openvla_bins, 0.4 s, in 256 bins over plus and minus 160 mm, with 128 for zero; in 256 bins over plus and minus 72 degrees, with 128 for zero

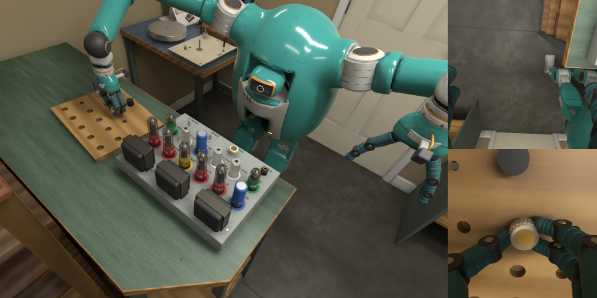R -393 -144 917, -10 68 73, 78 50 -36, 18, tips 0 -18 144, 12 19 146, -12 16 146. L 333 50 521, -11 68 73, -79 -50 35, 126, tips 0 75 145, 12 -74 147, -12 -74 147. Base. Camera 650, 11 -68 -73

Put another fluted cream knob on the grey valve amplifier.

152 100 88 128 128 128 7 128 127 129 128 129 129 128 129 129 128 128 128 128 128 128 255 128 128 128 128 128 128 128 128 128 128 128 128
